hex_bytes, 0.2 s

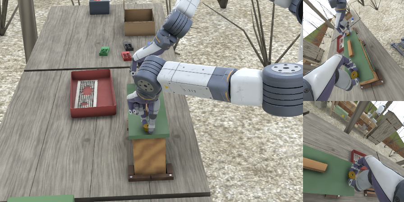R -32 686 1496, 0 100 -1, -97 0 23, 18, tips 14 30 124, 24 65 125, 5 63 124, -10 43 56, -22 42 51. L -16 685 1203, 0 100 -1, 24 -1 -97, 19, tips 15 -29 124, 24 -62 124, 7 -64 125, -10 -43 56, -22 -42 51. Base. Camera 850, -1 45 89, 100 1 0

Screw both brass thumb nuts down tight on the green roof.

8028038077F0800CE8F588008008008008008008008008008008008008008008007F980680480F7EFCE2F57800800800800800800800800800800800800800800800800800800
